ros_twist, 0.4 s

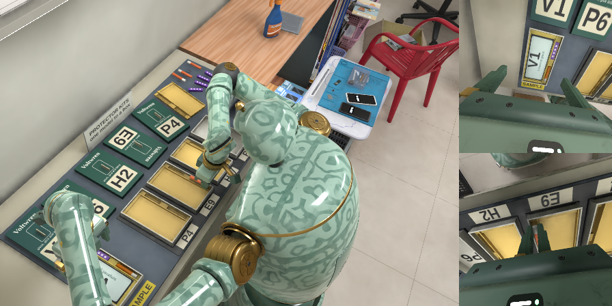R 343 5 869, 12 2 -99, -2 100 2, 10. L 432 402 978, -1 1 -100, 0 -100 -1, 110. Base. Camera 31 617 1898, 24 -58 -78, -86 -50 11

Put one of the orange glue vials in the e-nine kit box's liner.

right_twist: {linear: {x: 0.000, y: 0.000, z: -0.003}, angular: {x: -0.01, y: -0.01, z: 0.00}}
right_gripper: {position: 0.007}
left_twist: {linear: {x: 0.000, y: 0.000, z: 0.000}, angular: {x: 0.00, y: 0.00, z: 0.00}}
left_gripper: {position: 0.110}
cmd_vel: {linear: {x: 0.000, y: 0.000}, angular: {z: 0.000}}
